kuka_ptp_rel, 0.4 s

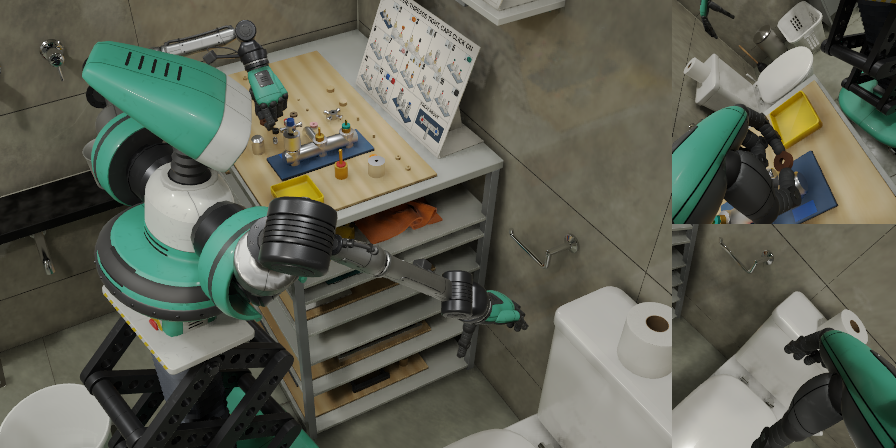R joints 26 146 -51 128 -7 13 129, 362 -468 933, 1 0 -100, 100 0 1, 96, tips 15 -12 123, 21 106 124, 4 106 125, -13 107 122, -28 104 102. L joints 116 79 -97 104 130 -88 -75, 416 291 981, 1 1 -100, 20 98 1, 7, tips 18 -31 106, 18 -61 108, 7 -45 63, -10 -43 56, -22 -42 51. Torso joints 199. Base. Camera -407 -1041 2045, 45 59 -67, 77 -63 -4

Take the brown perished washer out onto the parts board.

L: PTP_REL {A1 -8.79, A2 7.70, A3 -3.43, A4 7.25, A5 -5.17, A6 8.43, A7 -6.84}
L: GRIP(0.0)
